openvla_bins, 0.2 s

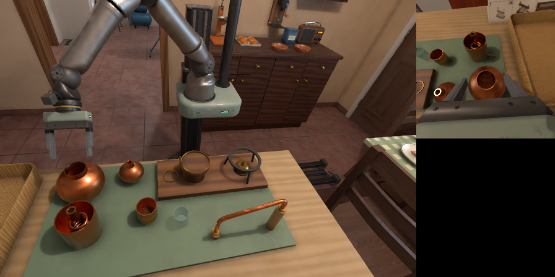R -398 44 599, 6 100 2, -97 6 -23, 84. Camera 1429, 11 -74 -66

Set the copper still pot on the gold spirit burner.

128 137 132 128 128 128 195
